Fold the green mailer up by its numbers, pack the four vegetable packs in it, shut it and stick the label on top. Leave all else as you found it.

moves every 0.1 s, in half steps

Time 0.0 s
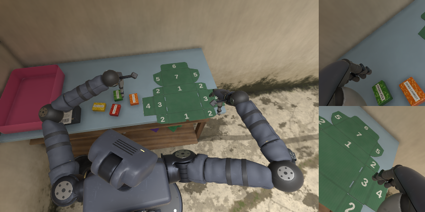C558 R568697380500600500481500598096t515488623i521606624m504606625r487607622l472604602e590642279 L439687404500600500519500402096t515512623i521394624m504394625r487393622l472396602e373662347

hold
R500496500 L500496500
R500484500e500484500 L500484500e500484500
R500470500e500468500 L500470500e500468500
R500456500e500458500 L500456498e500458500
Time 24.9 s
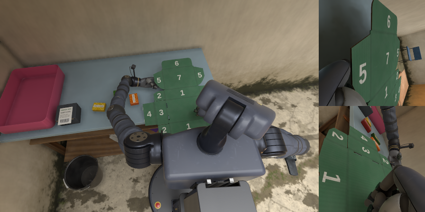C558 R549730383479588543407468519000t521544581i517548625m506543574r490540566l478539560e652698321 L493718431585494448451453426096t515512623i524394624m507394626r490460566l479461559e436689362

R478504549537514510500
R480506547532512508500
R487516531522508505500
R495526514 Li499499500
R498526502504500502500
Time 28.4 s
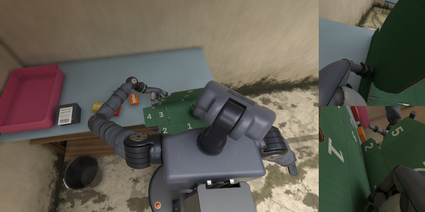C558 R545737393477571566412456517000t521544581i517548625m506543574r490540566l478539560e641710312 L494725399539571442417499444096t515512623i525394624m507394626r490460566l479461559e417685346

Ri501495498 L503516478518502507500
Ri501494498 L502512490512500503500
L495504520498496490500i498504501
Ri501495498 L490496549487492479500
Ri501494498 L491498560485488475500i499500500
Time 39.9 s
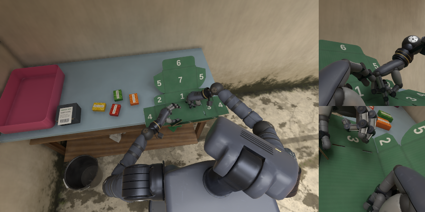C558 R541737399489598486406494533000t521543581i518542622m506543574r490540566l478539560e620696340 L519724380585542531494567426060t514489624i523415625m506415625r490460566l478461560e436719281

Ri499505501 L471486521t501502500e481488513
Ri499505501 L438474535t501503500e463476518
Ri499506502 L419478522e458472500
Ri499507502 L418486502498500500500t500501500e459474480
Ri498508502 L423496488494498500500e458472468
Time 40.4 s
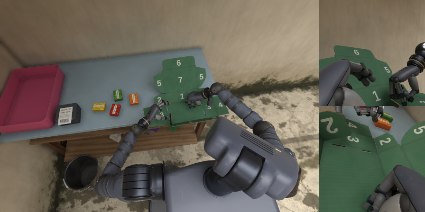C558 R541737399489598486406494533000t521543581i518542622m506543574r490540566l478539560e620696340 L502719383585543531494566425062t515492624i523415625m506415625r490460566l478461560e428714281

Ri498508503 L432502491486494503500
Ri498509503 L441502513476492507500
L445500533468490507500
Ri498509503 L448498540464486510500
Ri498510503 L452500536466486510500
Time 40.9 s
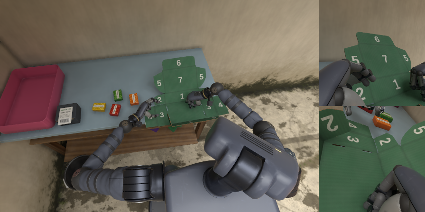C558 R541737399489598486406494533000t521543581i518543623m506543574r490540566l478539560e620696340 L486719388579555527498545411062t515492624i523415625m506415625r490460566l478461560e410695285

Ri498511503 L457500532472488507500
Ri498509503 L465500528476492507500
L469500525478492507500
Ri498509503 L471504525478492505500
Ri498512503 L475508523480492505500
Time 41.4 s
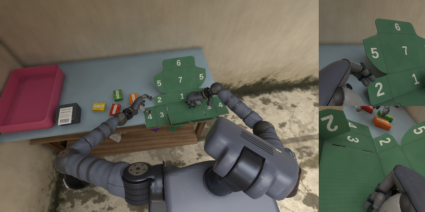C558 R541737399489598486406494533000t521544581i518543623m506543574r490540566l478539560e620696340 L478719394575563521504527404062t515492624i523415625m506415625r490460566l478461560e401671299

Ri497513504 L477508523480494505500
Ri497514504 L481510525478492505500
L486518533474490505500
Ri497515504 L488524537470490503500
Ri497514504 L494534542466490502500
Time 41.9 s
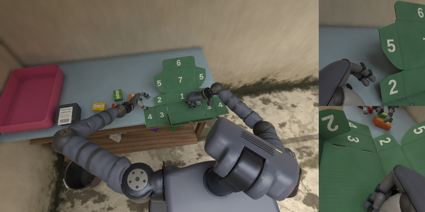C558 R541737399489598486406494533000t521544580i518544623m506543574r490540566l478539560e620696340 L473723401571569511512503401062t515492624i523415625m506415625r490460566l478461560e403653313

L502542546464488502500
Ri497515504 L518540541466488502500
Ri497517504 L532530533468488501500
Ri497518505 L549516518470490501500
Ri497519505 L556504507474492503500e569446561
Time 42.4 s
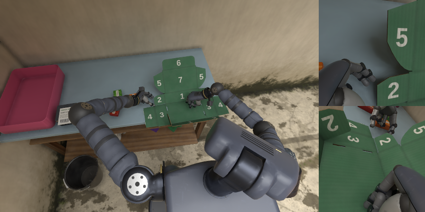C558 R541737399489598486406494533000t521544580i518544623m506543574r490540566l478539560e620696340 L481730408571571497522474406062t515492624i523415625m506415625r490460566l478461560e419640334

L542498498484494503500e544462534
Ri497519504 L524496493e519478513
Ri496520505 L516494489494498498500
L511492487e494492494
Ri496521505 L510492490e490498490
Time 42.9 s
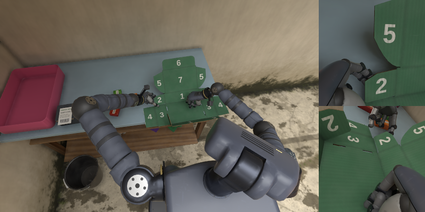C558 R541737399489598486406494533000t521544580i518545623m506543574r490540566l478539560e620696340 L486728405570571495524469408062t515492624i523414625m506415625r490460566l478461560e424634337

Ri496522504 L508494492e479514485
L508496492i501501500e471520477
Ri496522504 L511492483e467532474
Ri496523504 L527482471498500500500e460540466
L538478466e462544464
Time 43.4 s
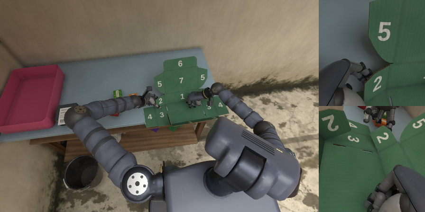C558 R541737399489598486406494533000t521544580i518545624m506543574r490540566l478539560e620695340 L490724399570571495525469408063t515492624i524413625m506415625r490460566l478461560e416640331

Ri496524504 L549482470500500500500i500502500
L559494481
Ri496525504 L566502495i500503500
L566514505
Ri496526504 L559522521i500502501
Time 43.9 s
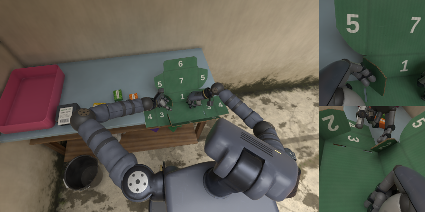C558 R542737399489598486406494533000t521544580i518546624m506543574r490540566l478539560e620696340 L506723395570571495524469408062t515492624i524416625m506415625r490460566l478461560e417648333

L545524530
Ri496526504 L529522531
Ri496527504 L517520525
L513520523i500499500e521502517
Ri495528504 L498508510i500499499m500499500
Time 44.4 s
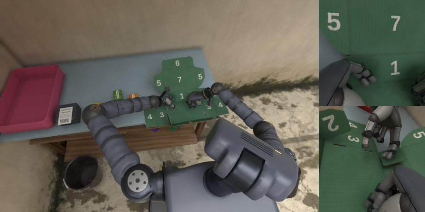C558 R542737399489598486406494533000t521544580i517546624m506543574r490540566l478539560e620696340 L513728401570571495524469408061t515492624i524416626m506415625r490460566l478461560e425652340

L471484481
L446472464i500499499
Ri495528504 L431476471i500499500
Ri495528504e496506496 L425488487e458472454
Ri495529504 L430498505e470472465
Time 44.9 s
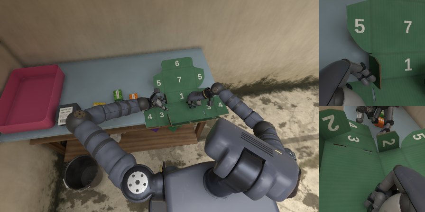C558 R542737399489598486406494533000t521544580i517546624m506543574r490540566l478539560e620696340 L498722395570571495525469408062t515492624i524415625m506414625r490460566l478461560e415647330

L447504513e485478483
L470506511
Ri495529504
Ri496524503
Ri496523503
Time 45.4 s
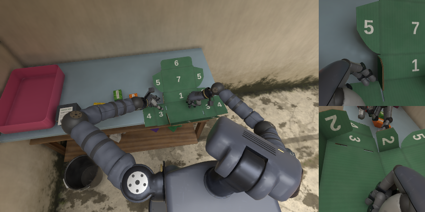C558 R542736399488598486406493533000t521544580i516552626m506543574r490540566l478539560e620695340 L492722396570571495524469408062t515492624i524415625m506414625r490460566l478461560e413644328

Ri496524502
Ri497519503
Ri497521502 L498506506
Ri497520502
Ri497519502
hold
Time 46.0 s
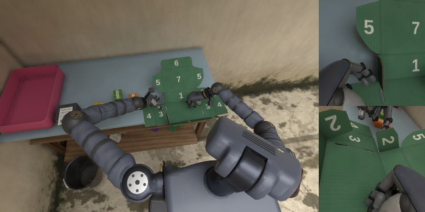C558 R541736399488598487406493533000t521544580i517551626m506543574r490540566l478539560e620695340 L492722396570571495524469408062t515492624i524415625m506414625r490460566l478461560e413644328

Ri497518502
R500526498i497517502 L498502502500502500500t500495500i500504500m500503500
R506488498494502504500 L498488494504512506500t500494500i500505500m500505500e491494488
R512444495492504510500i497516502 L497472486507524514500t500494500i500505500m500505500e487482483
R516402497495504516500i500501500 L497462478509532518500t500495500i500505500m500505500e489480484
R524388493495504518500i501492499 L501458474511534518500t500496500i500505500m500505500e489480484
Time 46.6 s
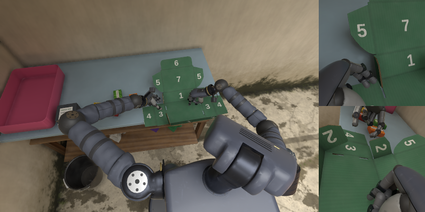C558 R543726399481597483407488535000t521544580i515561628m506543574r490540566l478539560e624693340 L491718393563577488512475404051t515486624i524420625m506420625r490460566l478461560e411641325

R541408488493506520500i501490498 L503464476511534518500t500496500i500505500m500505500
R561436485491508524500i501491498 L509472482511532518500t500497500i500505500m500505500
R587458484489510529500i501493498 L518476489513530515500t500496500i500505500m500505500
R605474479490512533500 L526482493513530513500i500505500m500505500
R613482477490514535500 L534486498515530511500t500496500i500505500m500505500
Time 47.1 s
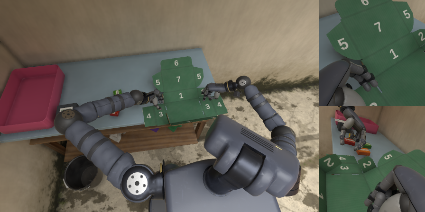C558 R561708394458588479415470544000t521544580i517549625m506543574r490540566l478539560e639691329 L494711388546587481487486402037t515480624i524428625m506428625r490460566l478461560e411636325

R607484477490514533500 L538490502514528509500i500505500m500505500
R569490485493508520500 L540494506514526509500t500497500i500505500m500505500
R526498495 L542498508514526509500t500497500i500505500m500505500
L543498510514528509500t500496500i500505500m500505500e529488531
R496502502500500500500 L543498510516528509500i500505500m500505500e531488531
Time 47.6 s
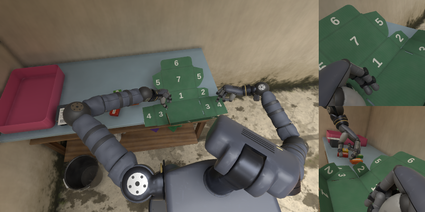C558 R576706391443579478424459551000t521544580i517548625m506543574r490540566l478539560e647692318 L505709390533593483462497407025t516476624i524436625m506435625r490460566l478461560e418634332

L544496508516526509500t499496500i500505500m500505500e531490529
L544496506514524507500t499496500i500505500m500505500e531494527
L528498505510516506500t500496500i500505500m500505500
R500500500 L510500502504506502500t500496500i500505500m500505500
Lt500496500i500505500m500505500
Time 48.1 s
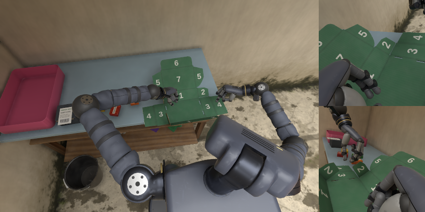C558 R576706391443579479424459551000t521544580i517548625m506543574r490540566l478539560e646693318 L513709392525596488447503415012t515470624i524443626m506443625r490460566l478461560e425633338

Lt500496500i500506500m500505500
Lt500496500m500505500
Lt500496501
L500500498t500496500
L500498496t500495500
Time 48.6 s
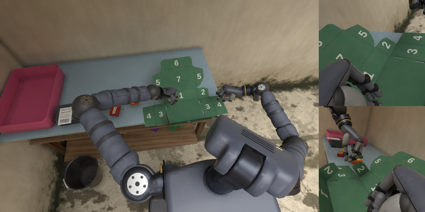C558 R576706391443579479424459551000t521544580i517548625m506543574r490540566l478539560e647693318 L513709391525596488447503415000t515465625i524449626m506449625r490460566l478461560e424633338

Lt500494500
L500498498t500495500
Lt500497500i500501500m500501500
Lt501492497i499504498m500504498r500500499l500500499
L500500500t502483493i498509496m499508495r500500497l501500497
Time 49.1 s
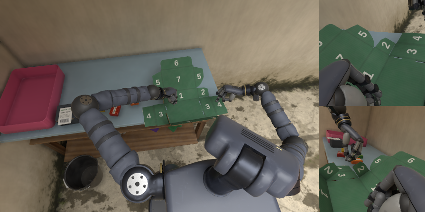C558 R575706391443579479424459551000t521544580i517548625m506543574r490540566l478539560e647693318 L513708391525596488447503415000t515459624i524450625m506450625r490460565l478461559e424633337

Lt502482492i497509496m499508495
Ri500501500 Lt501487495i498506498m499506497r500500497l501499497
Rt500500510i499512503m500500507 Lt500497499i499502500m500501500r500500497l501499497
Rt498488533i500532505m499507526 Lt500499499i500501499r500500497
Rt495461543i503546502m499532545 Lt500499499m500501500r500500497l500500498
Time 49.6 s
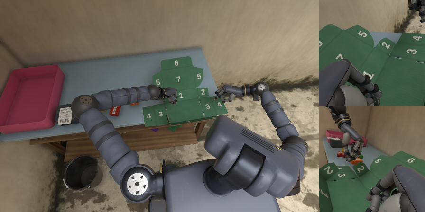C558 R575706391443579479424459551000t521544593i516561628m505543584r490540566l478539560e646693318 L513708391525596488447503415000t515458624i524450626m506450625r490460561l479460555e424633337

Rt495449532i507543497m500556542l501500500 Lr499499498l499500499
Rt497457512i505527496m501551524 Lr499499499
Rt499476499i503514496m501530507 Lr500499500
Rt499490498i502505499m501515500 Lr500499501l501500501
Li499502500m500501499r500500501
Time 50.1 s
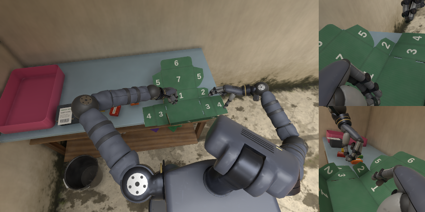C558 R575706391443579479424459551096t515489623i523606624m507603626r490540566l478539560e646693318 L513708391525596488447503415000t515459623i524450625m506450625r490459560l478460554e424633337

Rm500505499 Lt500497500
hold
R508508492498504506500t500511502i500493501m500493500 L508504500504506502500
R523522477499512520500t500516501i500489500m500488500 L522516501516516503500
R534534466497518530500m500488500 L534526502524524507500
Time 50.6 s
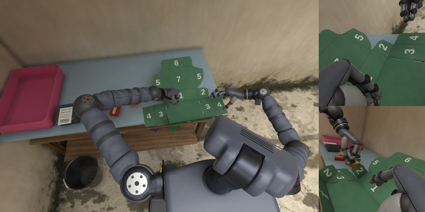C558 R578709388434573482432453555080t515500625i523594627m507597625r490540566l478539560e648695313 L516711391523597494441509420000t515458624i524450626m506450625r490459560l479460555e425634339

R538538462498520534500t500510499i500495498m500488500 L538530500526526507500
R534538464497518532500t500505500i500493499m500494500e502532422 L534542500526526505500
R524540467499518530500i500495500m500495500e491532430 L522566499526526503500
R511542473499516528500t500503500i500499500m500499500e479538441 L514580499522524501500
R495546480499514524500t500507500i500500501m500498500r500500499l501500499 L508586500518520501500
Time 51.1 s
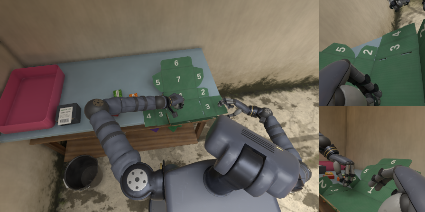C558 R584717381416553493455438565065t515508624i523587625m506588625r490540566l478539560e647704293 L522724392519598509425521438000t515458624i524450626m506450625r490459560l479460555e429647343

R481548487499512520500t500501500i500498500m500498500r500500501 L506572500512514501500
R473550489501510516500t500502500i500496500r500499500 L502548498506508500500
R476540491501508512500t500497500i500498500m500498500r500500501 L500526500
R486520497 L498520500
R496504500500502502500 L498518498t501493497i499504498m500503498r500500501
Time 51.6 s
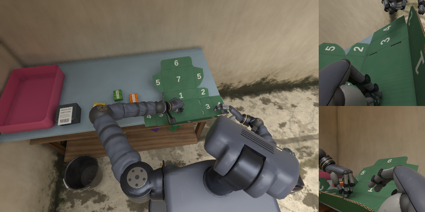C558 R579727378409542500470433568062t515509624i523586626m506586625r490540566l479539559e638713287 L523736392520597514420525445000t515457624i524449626m506450625r490459560l479460555e430658343

R500500502 L498518500t502482492i497510496m499509495r500500501
Lt504472485i495516492m498515491r500499499l500500499
Lt504472484r500499497l500499498
hold
Lt503475486r500499497l500499498
L500512498l500499498
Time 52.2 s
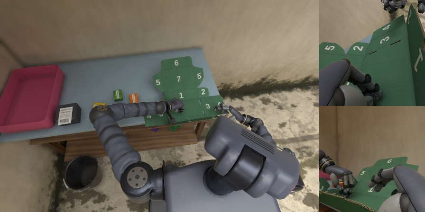C558 R579727378409542501470433568062t515509624i523586626m506586625r490540566l479539559e637713287 L523736392520597514420525445000t516453622i525451625m507452624r490458558l478459552e430659342

R502500504 Lt503475486r500499498
hold
hold
hold
R495488526
R488474551
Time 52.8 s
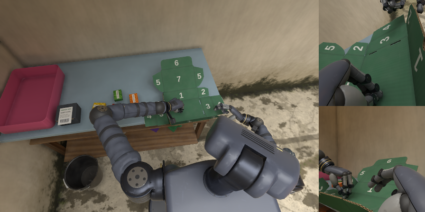C558 R579727379409542501470433568062t515509624i523586626m506586625r490540566l479539559e637713289 L523736392520597514420525445000t516453622i525451625m507452624r490457556l478458551e430659342

R479468559
R468472554e490494551
R456476544500500500500
R447482532
R439492519
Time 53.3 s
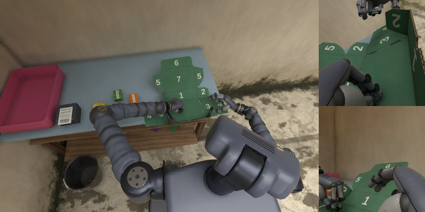C558 R571719392409541500470433568064t515507624i523586626m506586625r490540566l479539559e634713302 L523736392520597514420525445000t516453622i525451625m507452624r490457556l478458551e430659342

R434500507t500502500
R436510491
R441514479
R455518472e491512480
R469520469
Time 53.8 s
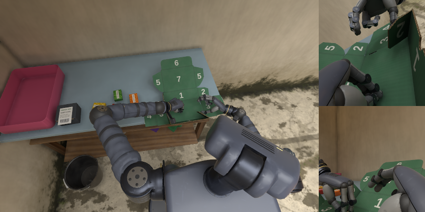C558 R555721391409542500470433568062t515509624i523586626m506586625r490540566l479539559e628716301 L523736392520597514420525445000t516453622i525451625m507452624r490457556l478458551e430659342

R481522471
R489516478
R513494511t500499500
R538474544
R562472549t501498500
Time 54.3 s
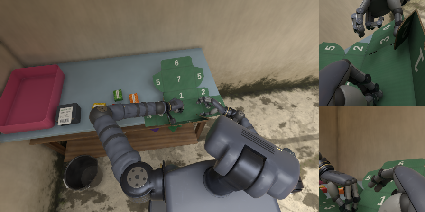C558 R553722388409541501470433568061t515510624i523586626m506586625r490540566l479539559e628716300 L523736392520597514420525445000t516453622i525451625m507452624r490457556l478458551e430659342

R576480535t500499500
R579490518496502498500t500499500
R575500513492504494500e540472502
R561504525483506489500
R546500544475510483500
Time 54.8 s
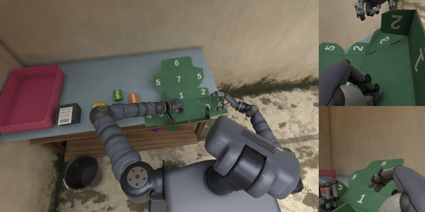C558 R574719396411545500469439573062t515508624i523586626m506586625r490540566l479539559e637710304 L523736392520597514420525445000t516453622i525451625m507452624r490457556l478458551e430659342

R537500554471514479500
R535500556469514477500
R537498556469514477500
R537500556471514477500
R531504555471514479500
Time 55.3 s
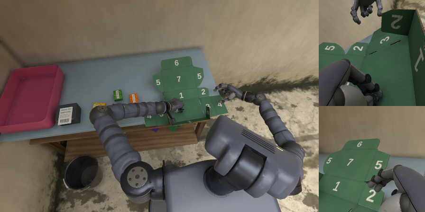C558 R584719411421561495470468590062t515508624i523586626m506586625r490540566l479539559e645697315 L523736392520597514420525445000t516453622i525451625m507452624r490457556l478458551e430659342

R525510555469514479500
R515520553467514482500
R502532550467514484500
R488544547467514486500
R476550543467514486500
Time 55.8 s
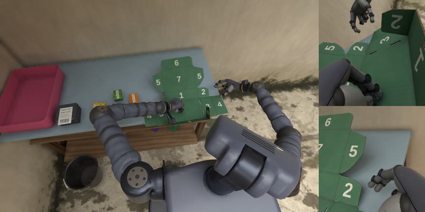C558 R587726424430570484479501598062t515508624i523586626m506586625r490540566l479539559e640689330 L523736392520597514420525445000t516453622i525451625m507452624r490457556l478458551e430659342

R466544534467514488500
R457532518471512489500
R450514498475510489500
R447498482478508491500e499482514
R461478470486504495500
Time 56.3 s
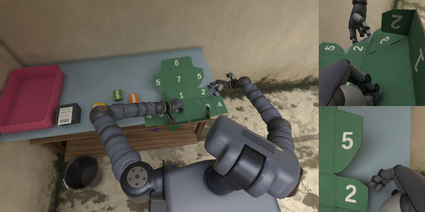C558 R576733426435571473490528596062t515508624i523586626m506586625r490540566l479539559e632685339 L523736392520597514420525445000t516453622i525451625m507452624r490457556l478458551e430659342

R480464459492502496500
R486460453
R480462451
R468470453i501499499
R456478458i501498499
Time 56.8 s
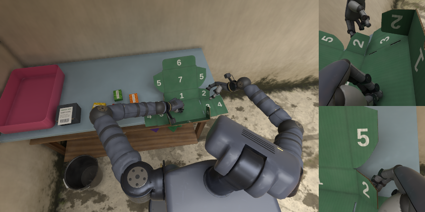C558 R570723414436571471492531595063t515508624i523586626m506586625r490540566l479539559e642682334 L523736392520597514420525445000t516453622i525451625m507452624r490457556l478458551e430659342

R444492467
R439502475
R437514489
R442522501
R454524508i500499501
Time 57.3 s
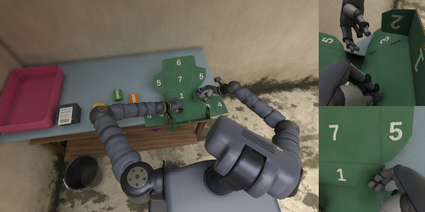C558 R556723408436571471492531595062t515508624i524585625m506586625r490540566l479539559e638685336 L523736392520597514420525445000t516453622i525451625m507452624r490457556l478458551e430659342

R470522511i500500501
R481520513
R488516509i500501500
R518492497
R551466488e545474480
